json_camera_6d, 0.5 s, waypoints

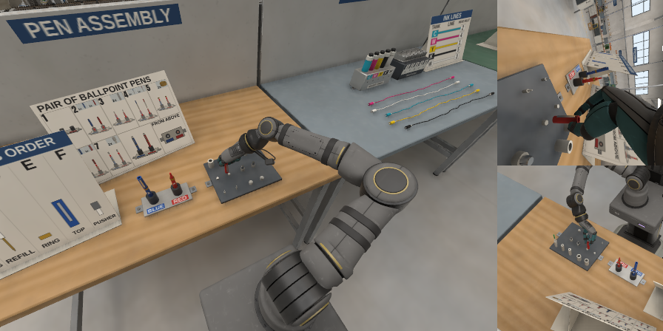R -78 -6 728, -29 31 91, -90 25 -37, 4, tips 13 27 104, 13 50 105, 5 37 59. Base. Camera 614, 0 -67 -74
{"arm": {"position": [-0.078, -0.006, 0.728], "rotation": [0.341, 0.918, -0.201, -0.895, 0.252, -0.367], "gripper": 0.004, "thumb": [0.013, 0.027, 0.104], "index": [0.013, 0.050, 0.105], "middle": [0.005, 0.037, 0.059]}, "base": [0.000, 0.000, 0.000]}

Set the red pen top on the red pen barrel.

{"arm": {"position": [-0.167, -0.018, 0.658], "rotation": [0.342, 0.918, -0.201, -0.895, 0.252, -0.368], "gripper": 0.002, "thumb": [0.013, 0.029, 0.103], "index": [0.013, 0.049, 0.105], "middle": [0.005, 0.037, 0.059]}, "base": [0.000, 0.000, 0.000]}
